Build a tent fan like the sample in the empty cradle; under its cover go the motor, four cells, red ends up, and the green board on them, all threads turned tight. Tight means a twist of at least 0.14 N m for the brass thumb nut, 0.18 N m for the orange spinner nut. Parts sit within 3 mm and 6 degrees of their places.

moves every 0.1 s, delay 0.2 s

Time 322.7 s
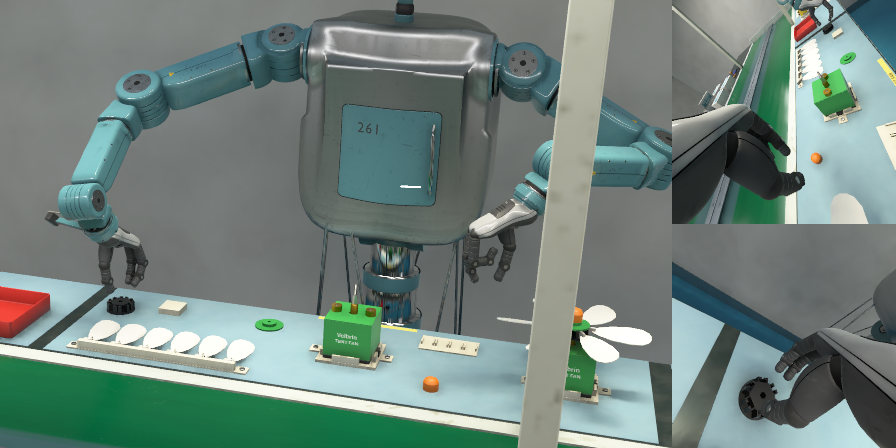C519 R404693717500600500558500582050t515514624i524580625m506580625e410607749 L572656651500600499597500524016t515475624i516432625m507456574e654613697

R500508500
R500508500
R500508499
R500508500
R500507500
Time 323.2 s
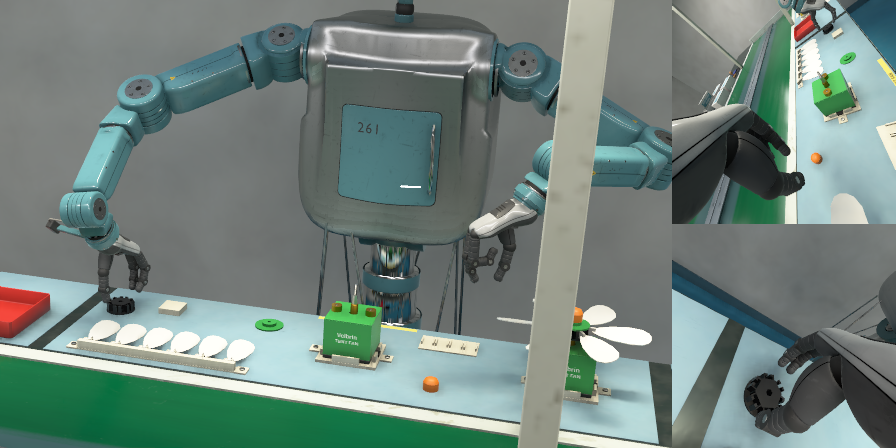C519 R404697717500600500557500582064t515507624i524586625m506586625e411610747 L572656651500600499597500524016t515475624i516432625m507456574e654613697

R500507500
R500506500
R500506500
R500504500
R500503500
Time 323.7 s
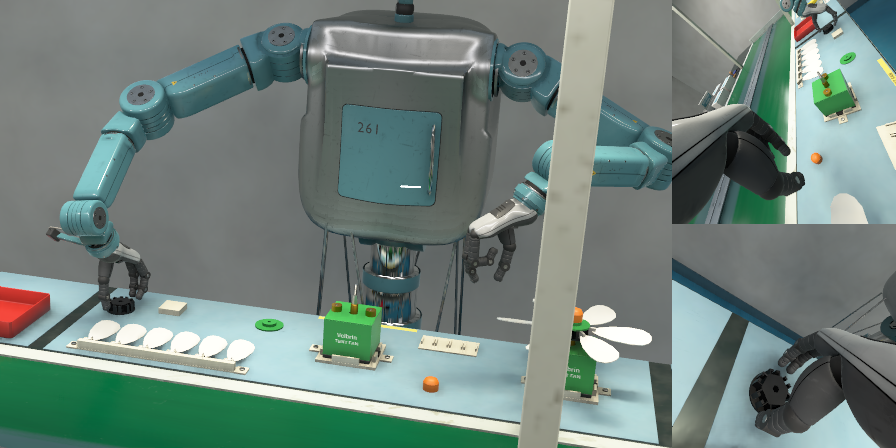C519 R404701717499600500557500582064t515507624i524586625m506586625e413612746 L572656651500600499597500524016t515475624i516432625m507456574e654613697

hold
hold
hold
Rt500507500i500494500m500495500
hold
Rt500507500m500495500
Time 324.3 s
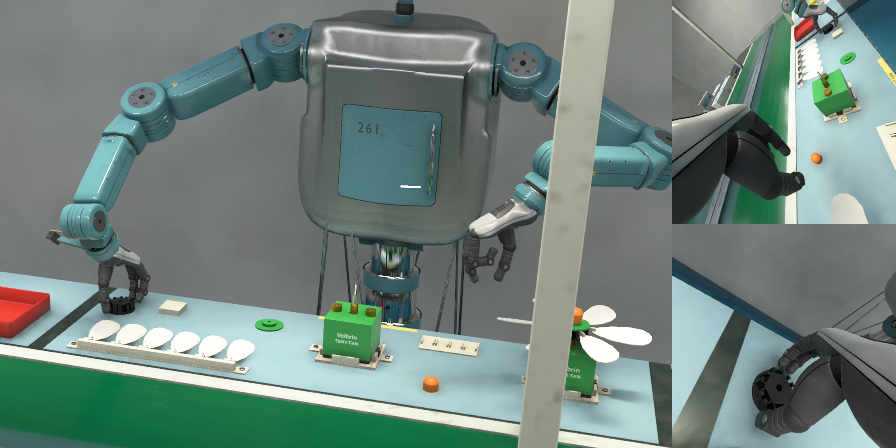C519 R404702717499600500557500582062t515508624i524585625m506586625e413612746 L572656651500600499597500524016t515475624i516432625m507456574e654613697

Rt500505500i500495500m500495500
Rt500504500i500495500m500495500
Rt500504500i500495500m500495500
Rt500499500i500500501m501500500
Rt500506500i500498500m500498500
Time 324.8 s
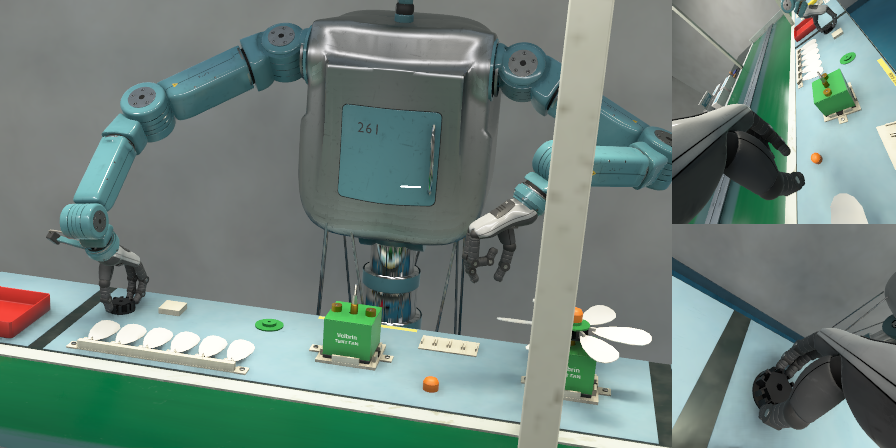C519 R404702717499600500557500582047t515515624i524577625m506578625e413612746 L572656651500600499597500524016t515475624i516432625m507456574e654613697

Rt501512499i499495499m500496499
Rt501516498i499493499m500493498
R502497499i499493499m500493498
R505490498t501516497i499491499m500491498
R513484496500501500500
R525481492500502500500
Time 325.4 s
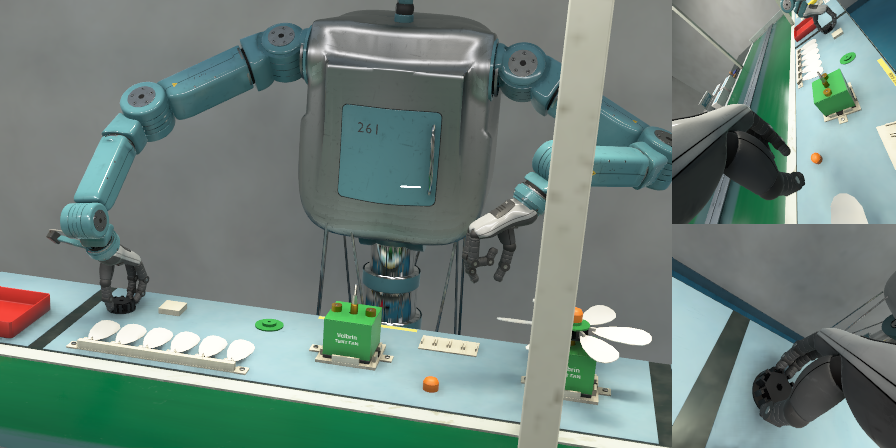C519 R404700716499600500557500582044t516518624i524576625m506577625e412611746 L572656651500600499597500524016t515475624i516432625m507456574e654613697

R537481488500504500500e495489502
R544480486500506500500
R547480485500507500500
R548481485500508499500
R549482485500508499500
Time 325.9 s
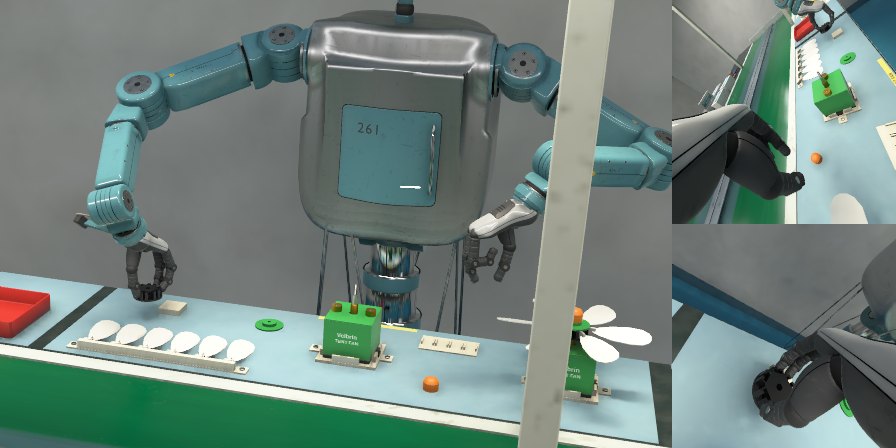C519 R423690709499600500563501577043t516518624i524576625m506577625e410607748 L572656651500600499597500524016t515475624i516432625m507456574e654613697

R550482484500509499500
R549483484500510500500
R549483484500510500500e506500485
R550483484500510500500e507500483
R549484484500510500500e509502482
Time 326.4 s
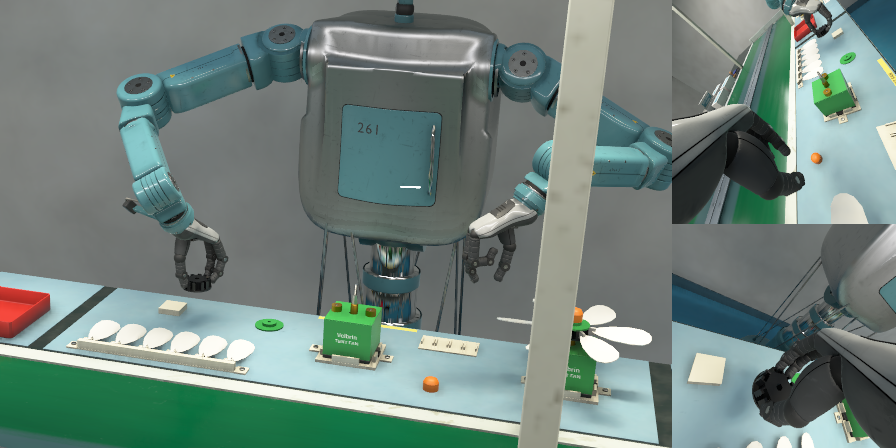C519 R448681700498600500575501566043t516518624i524576625m506577625e412607742 L572656651500600499597500524016t515475624i516432625m507456574e654613697

R549484485500511500500e510504481
R549484484500511499500e512504480
R550485484500510499500
R550485484500510500500
R550485484500510500500
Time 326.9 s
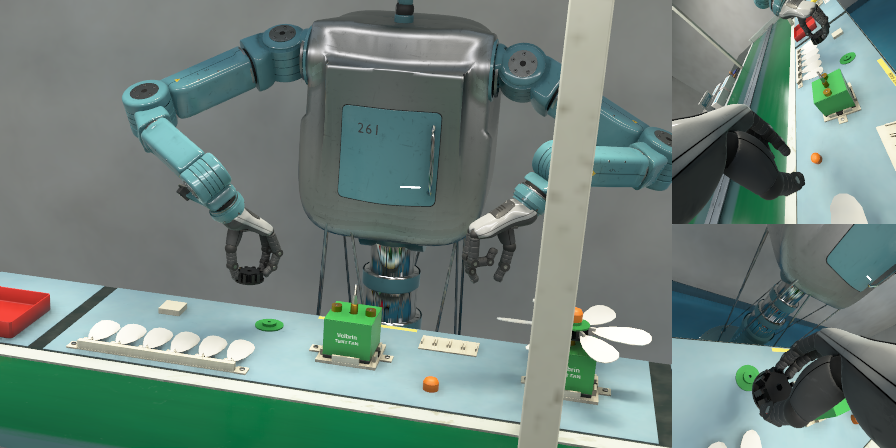C519 R474672690498600500586501551043t516518624i524576625m506577625e418609732 L572656651500600499597500524016t515475624i516432625m507456574e654613697

R550485484500509500500
R550486484500509500500e523501473
R550487484500508500500e526499473
R549488485500507499500e528499474
R547489485500506499500
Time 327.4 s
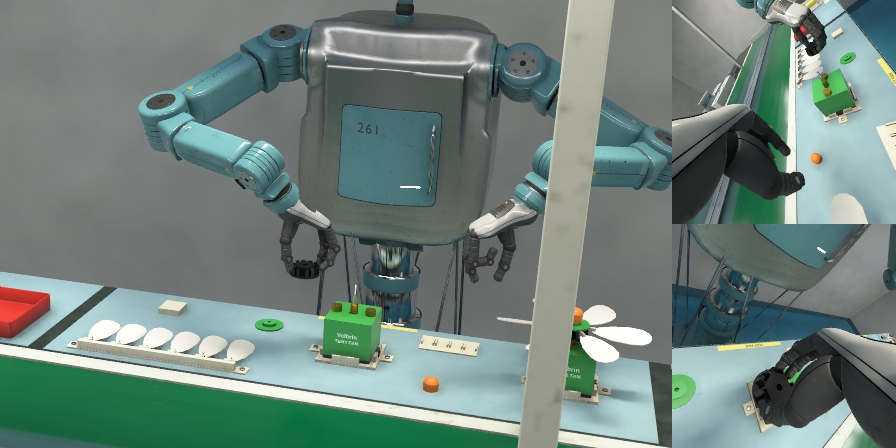C519 R500665681497600501593502536043t516518624i524576625m506577625e429610717 L572656651500600499597500524016t515475624i516432625m507456574e654613697

R540494488500504500500
R530498490499502500500
R518505494
R507512498
R501513500
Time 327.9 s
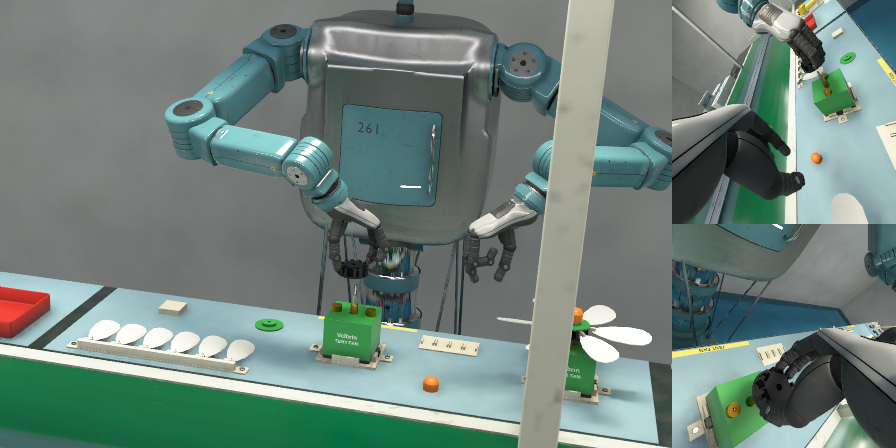C519 R518663674498600501595502530043t516518624i524576625m506577625e442611707 L572656651500600499597500524016t515475624i516432625m507456574e654613697

hold
hold
hold
R499506500500499500500
R499513500501498500500
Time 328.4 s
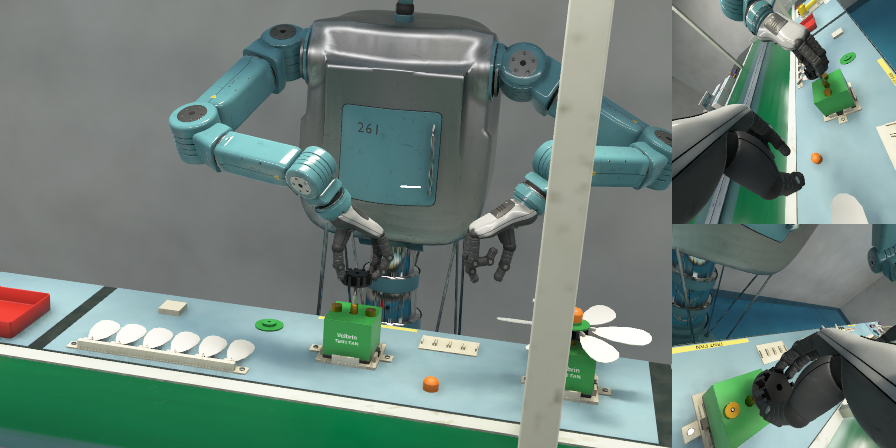C519 R519666674498600501595502530043t516518624i524576625m506577625e442613707 L572656651500600499597500524016t515475624i516432625m507456574e654613697

R500518500
R500520500
R500519501
R499515501
R499508500
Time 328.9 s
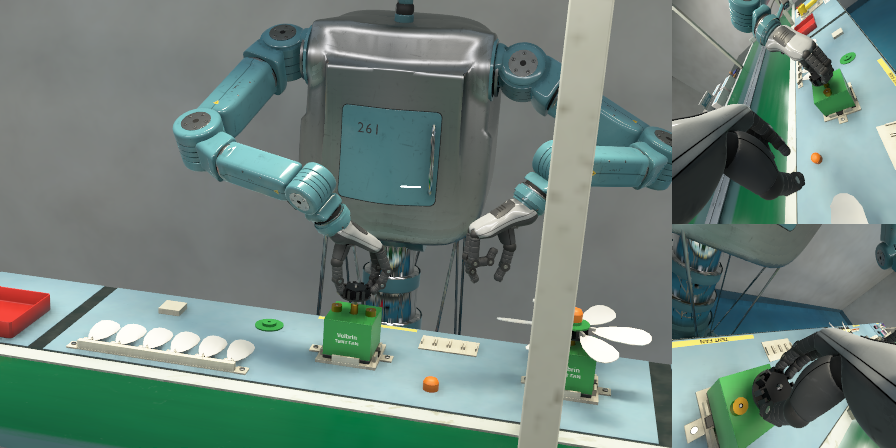C519 R518675674498600502595501532043t516518624i524576625m506577625e444617708 L572656651500600499597500524016t515475624i516432625m507456574e654613697

hold
R500500500
hold
R500500500500500501500
hold
hold
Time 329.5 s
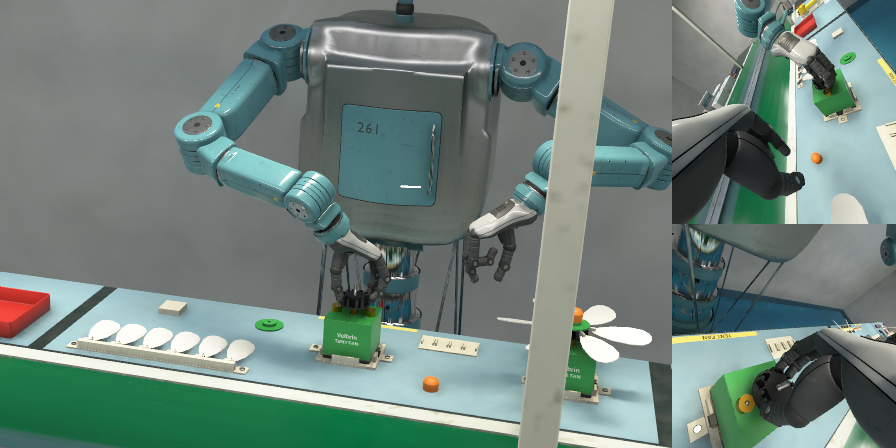C519 R518677674498600502595502532043t516518624i524576625m506577625e445618709 L572656651500600499597500524016t515475624i516432625m507456574e654613697

Rt500508499i499496499m500496499
Rt500501500i500499500m500499500
Rt500499500i500501500m500501500
Rt500499500i500502500m500502500
Rt500498500i500502500m500502500
Rt500498500i500503500m500503500
Rt500494500i500505500m500505500
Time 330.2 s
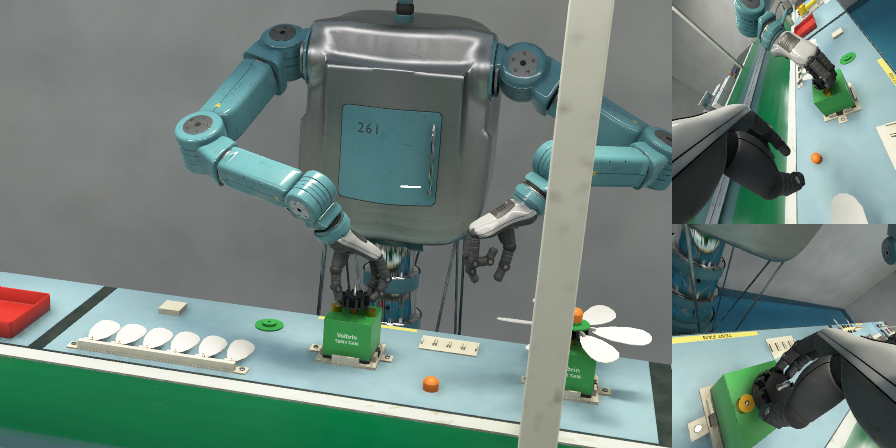C519 R518677674497600502595502532049t515515624i524579625m506579625e445618708 L572656651500600499597500524016t515475624i516432625m507456574e654613697

Rt500494500m500504500
Rt500496500
Rt500499500
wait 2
R500498500
R500493500
R500489499
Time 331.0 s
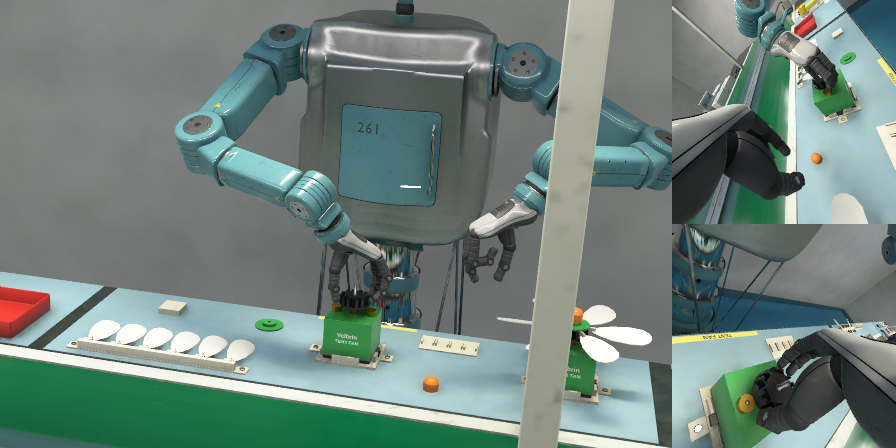C519 R518677674497600502595502532058t515510624i524583625m506583625e445618708 L572656651500600499597500524016t515475624i516432625m507456574e654613697

R500488500
R500491500e497493497
hold
hold
hold
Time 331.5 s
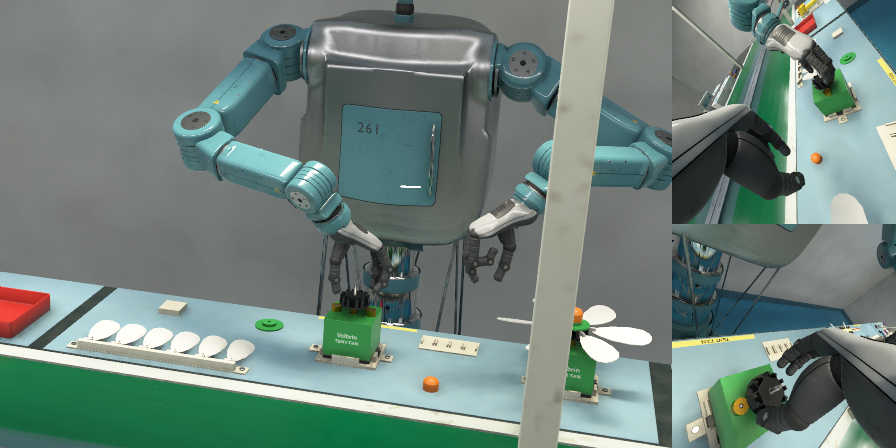C519 R518672674497600502595502532058t515510624i524583625m506583625e444615707 L572656651500600499597500524016t515475624i516432625m507456574e654613697

Ri500501500m500499500
Rt500495501i498507501m499490497
Rt500487501i495515501m499468479
Rt500481499i494518499m500463461
Rt500484498i494514497m501474456
Rt500490498i495507498m501491474
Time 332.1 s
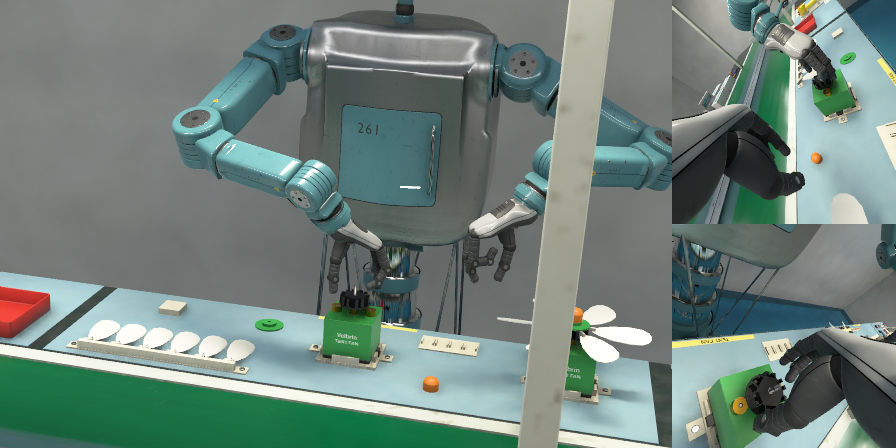C519 R518672674497600502595502532063t515498625i520598626m505552604e444615707 L572656651500600499597500524016t515475624i516432625m507456574e654613697

Rm501498490
Rm500500495
hold
Ri500502499
hold
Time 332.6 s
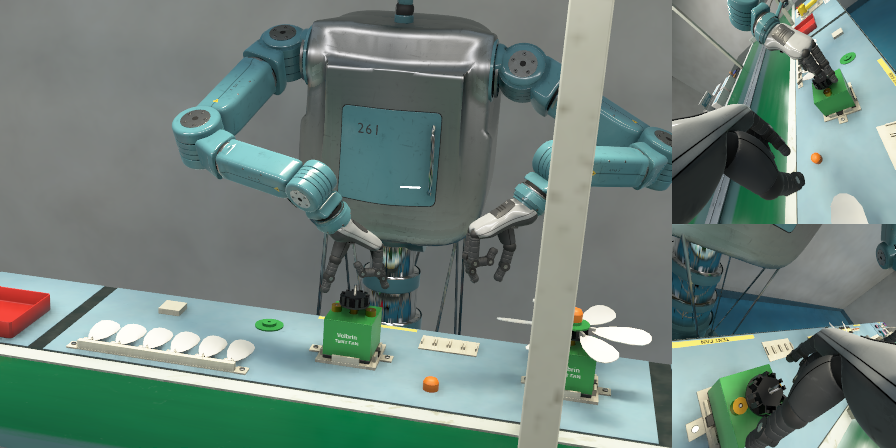C519 R518672674497600502595502532070t515488623i515603624m506544575e444615707 L572656651500600499597500524016t515475624i516432625m507456574e654613697

R499495500t500510502i500494501
R497486499500501500500t500516502i500489501
R491481497499503500500t500515501i500490500
R482481493498505500500t500510500
R470489490497508500500t500509499i500494499
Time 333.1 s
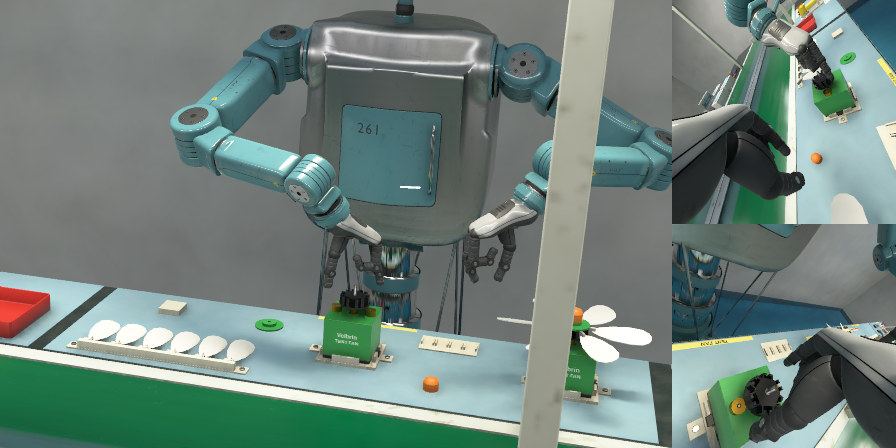C519 R517667674497600501595502530050t515502625i515591627m506544574e442613708 L572656651500600499597500524016t515475624i516432625m507456574e654613697

R459498486495511500500t500511500i500490500
R453508485494514500500t500511500i500489500
R451515484494516500500t500511500i500489500
R451521484494517501500t500509500i500488500e475500526
R452524484494517502500t500508500i500487500e479500524
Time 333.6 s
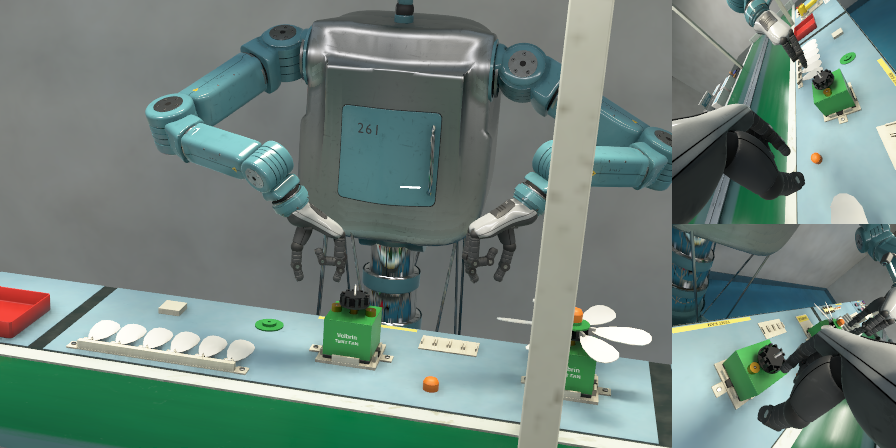C519 R496667667496600493599504509029t515517625i515578626m506544574e428611719 L572656651500600499597500524016t515475624i516432625m507456574e654613697

R454526484494517503500t500509500i500487500e484502522
R455529485494516503500t500510500i501488500e488506520
R458530485494514502500t500511500i501493500e492507516
R464531488496511502500t500502499i500495499
R474528491497507502500t500507498i501491497m500500498
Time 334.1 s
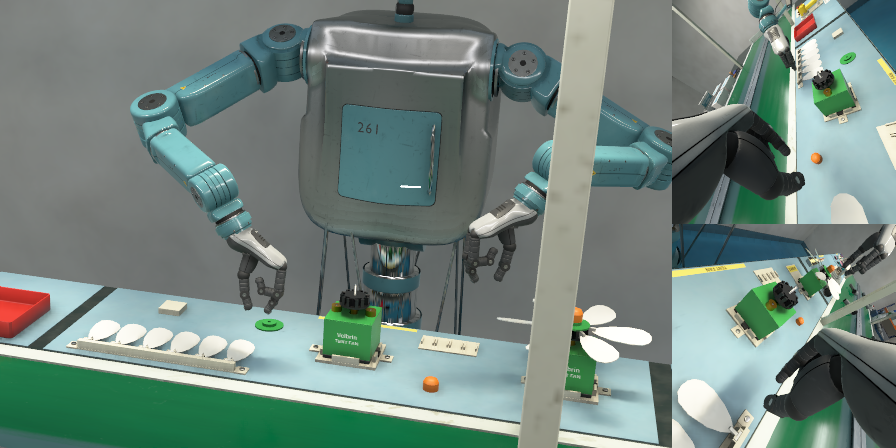C519 R471681660489598485598508479006t515531625i516560626m506543574e420613730 L572656651500600499597500524016t515475624i516432625m507456574e654613697

R485524495t500503500i500499500m500500501
R494516498t500505499i500496499m501500500
R499507500500500500500t501508497i501493497m500500497
Rt500499500i500501500m500500501
Rt499497502i499506502m500500501
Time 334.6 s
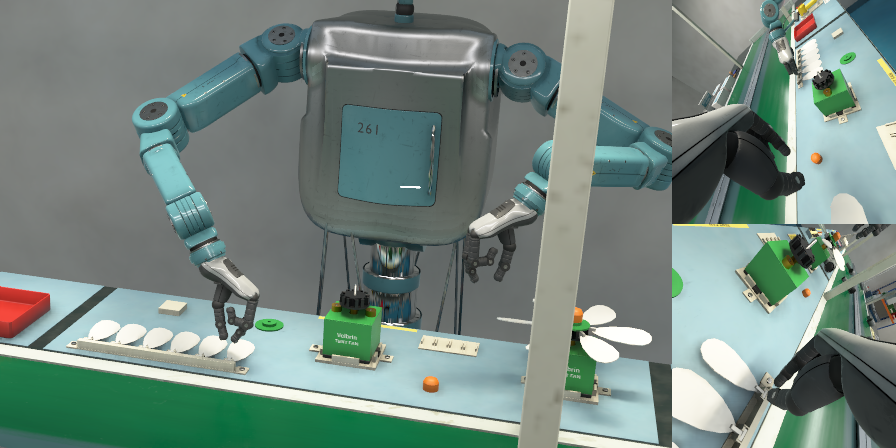C519 R463692658486598484596509473000t516538623i517553624m507543573e422617731 L572656651500600499597500524016t515475624i516432625m507456574e654613697

Rt499497502m500500502
R500502499
R501510499
R501519500
R501522500
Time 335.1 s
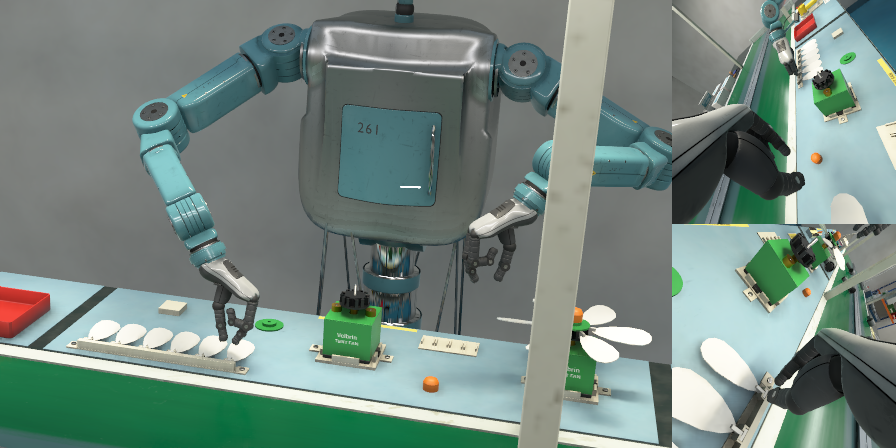C519 R463693658486598484596509473000t515535624i516558626m506544574e422618731 L572656651500600499597500524016t515475624i516432625m507456574e654613697

R500520500
R500512500
R500505500
hold
hold
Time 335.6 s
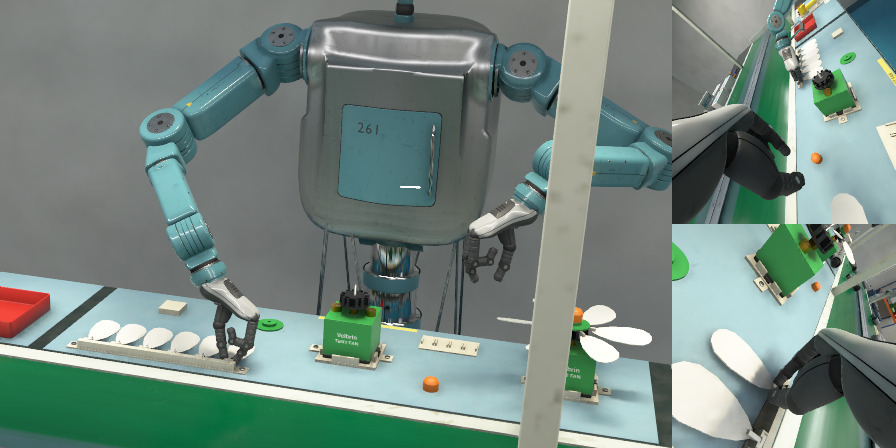C519 R463701658486598484596509473000t515535624i516558626m506544574e425622730 L572656651500600499597500524016t515475624i516432625m507456574e654613697

Rt500501500i500497500
Ri501494500
hold
Rt500502499
Rt500506499i501495498m500500498
Rm500500497
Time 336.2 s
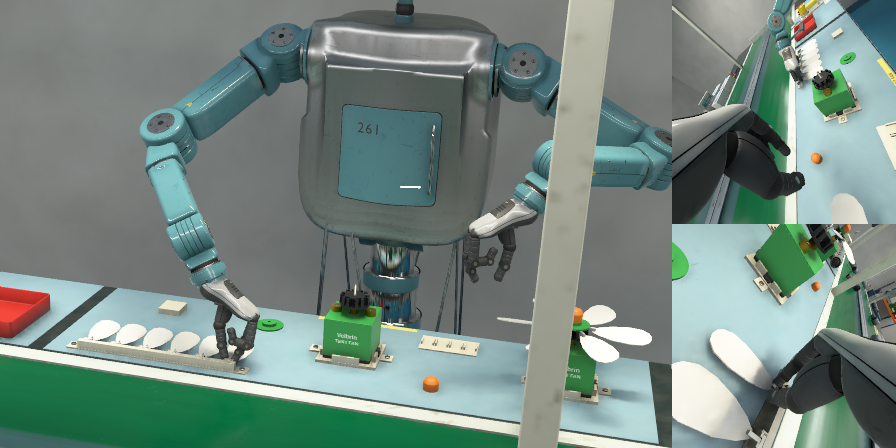C519 R464701658486598484596509473000t515536625i516555626m506544574e425622730 L572656651500600499597500524016t515475624i516432625m507456574e654613697

Rt500506499i501495498m500500497
R500499500t500504499m500500497
Rm500500497
R500498500
R500497500
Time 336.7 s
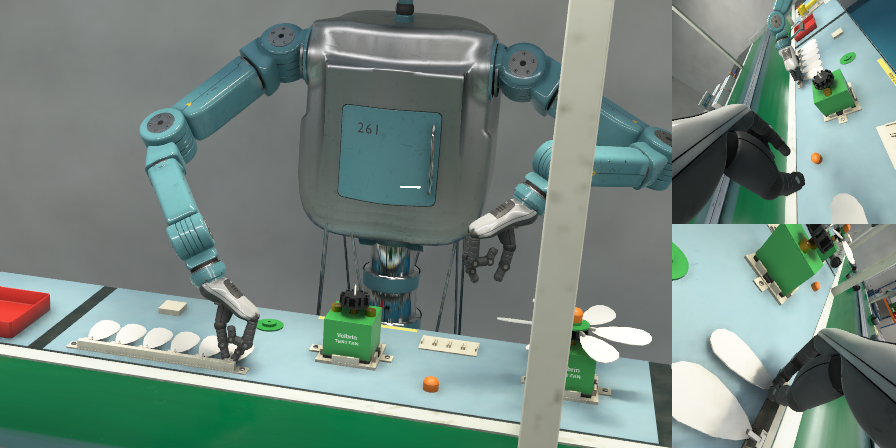C519 R463701658486598484596509473000t516538625i517554626m506544570e425622730 L572656651500600499597500524016t515475624i516432625m507456574e654613697

R500494500
R500491500
R500486500
R501482500
R505479502501500500500
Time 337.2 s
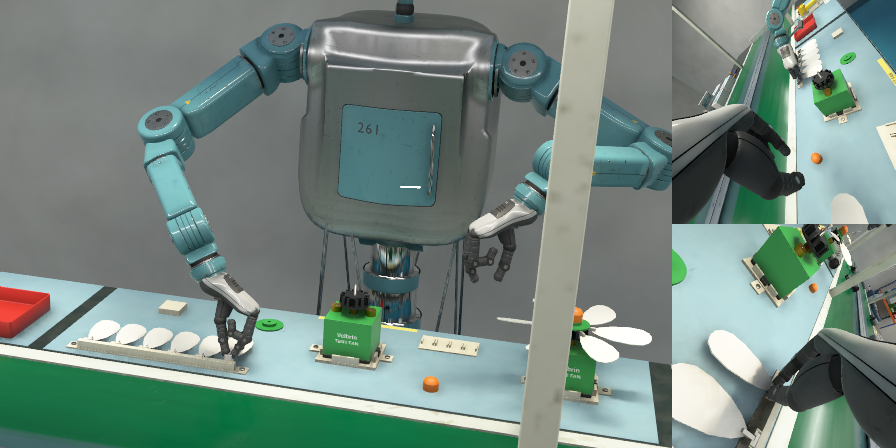C519 R463697658486598484596509473000t516538624i517554626m506544569e424620731 L572656651500600499597500524016t515475624i516432625m507456574e654613697

R511477505502501499500e493487499
R522476509503504497500
R531474512505507495500
R539474516507510494500
R541474517507512492500
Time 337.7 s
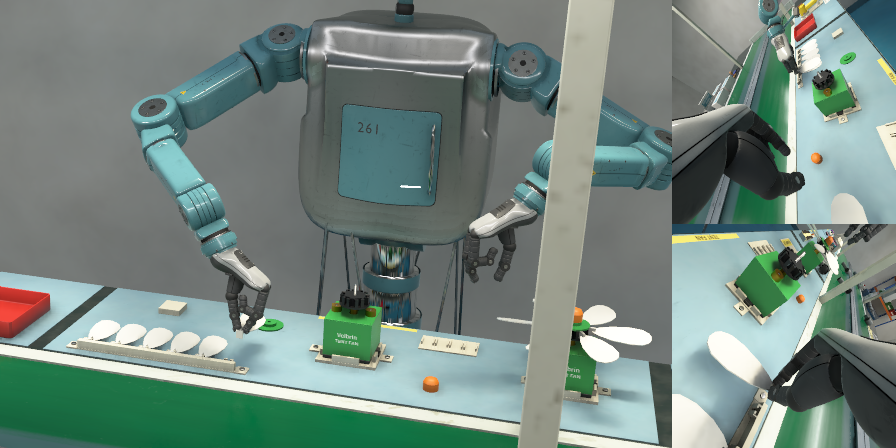C519 R472685661489599488595506468000t516538624i517554626m506544569e421615731 L572656651500600499597500524016t515475624i516432625m507456574e654613697

R543476517507514491500
R543476517508515490500t500505498m500500499
R543477518508515489500t500506498i500494498m500500498
R543479519507514488500
R544480519505514489500t501506498i501493498m500501498
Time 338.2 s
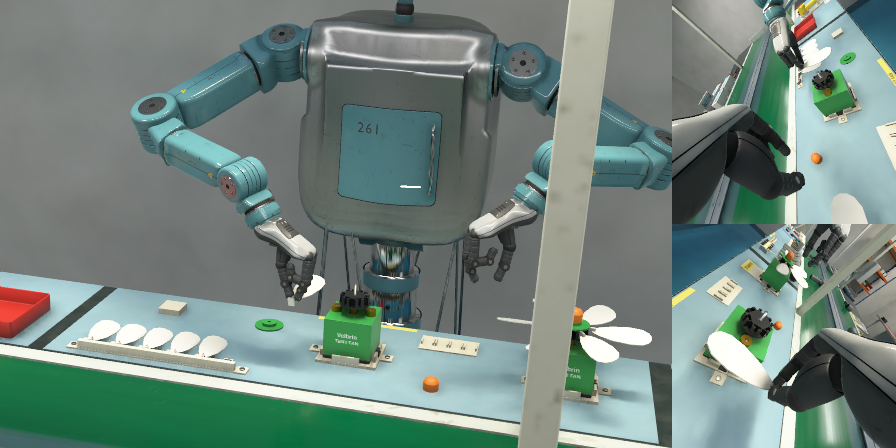C519 R495672669504600501584497446000t515539624i517554626m506544568e421615730 L572656651500600499597500524016t515475624i516432625m507456574e654613697

R544481519505513490500m500501498
R541484517504510491500
R535489515503508493500m500500499
R525497512502505496500
R516505508t500505499i500496499
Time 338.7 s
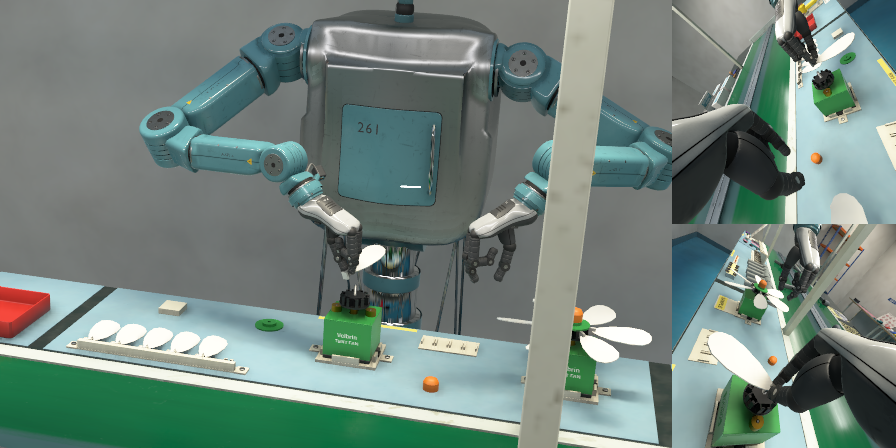C519 R518663678522597506570488430000t515538624i517553626m506545565e427622728 L572656651500600499597500524016t515475624i516432625m507456574e654613697

R508513503t500504499m500500501e505506500
R502516501m500500502e502504502
R500511500
Rm500499502
hold
